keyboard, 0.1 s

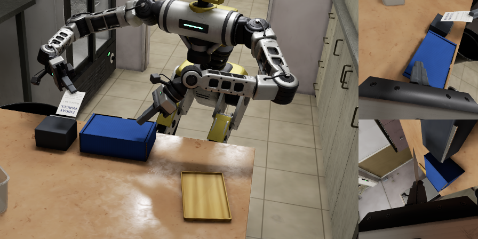R -307 707 1450, 57 27 -78, 7 93 37, 0. L -72 733 1324, -70 71 -10, -14 0 99, 0. Base. Camera 1518, 3 48 88, 100 -6 0

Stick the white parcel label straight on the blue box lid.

R> d23 f1 s6
